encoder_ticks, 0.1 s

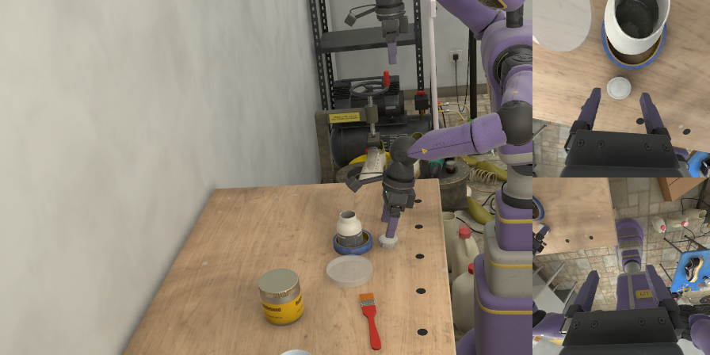R joints 143 2 -107 67 -40 98 -118, 325 41 1214, 0 0 -100, 0 -100 0, 68. L joints 98 84 -110 100 80 -61 29, 348 376 929, 26 5 -97, 17 -99 0, 57. Torso joints 388. Camera 270 1564 1658, 24 -87 -44, -97 -20 -15
3670,2067,834,2812,1588,3159,700,68,3162,3007,802,3186,2955,1355,2376,57,388

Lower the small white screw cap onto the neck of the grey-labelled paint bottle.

3670,2067,834,2812,1588,3159,700,68,3161,3004,802,3182,2956,1356,2374,57,388
